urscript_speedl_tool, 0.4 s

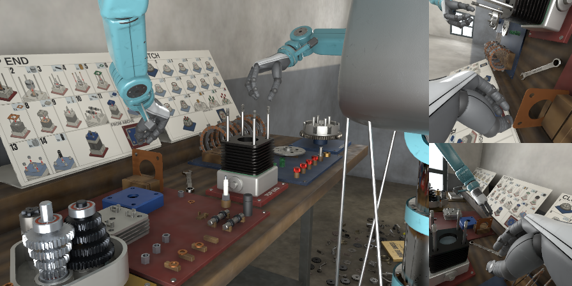R 133 130 1098, -14 86 -49, -98 -19 -5, 21, tips 15 29 125, 21 65 125, 4 65 125. L -169 213 937, -41 81 41, -60 10 -79, 9, tips 16 -33 123, 21 -56 124, 4 -59 124. Base. Camera 340, 0 23 97, 100 1 0

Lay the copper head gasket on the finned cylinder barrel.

speedl(in_tool([0.000, 0.000, 0.000, 0.00, 0.00, 0.00]), a=5) # right
rq_move(200) # right
set_thumb([0.000, 0.000, 0.000]) # right
set_index([0.000, 0.000, 0.000]) # right
set_middle([0.000, 0.000, 0.000]) # right
speedl(in_tool([0.001, 0.001, 0.006, 0.00, 0.00, 0.00]), a=5) # left
rq_move(233) # left
set_thumb([0.001, -0.022, -0.004]) # left
set_index([0.000, 0.008, -0.004]) # left
set_middle([0.002, 0.006, -0.004]) # left
set_base([0.000, 0.000, 0.000])
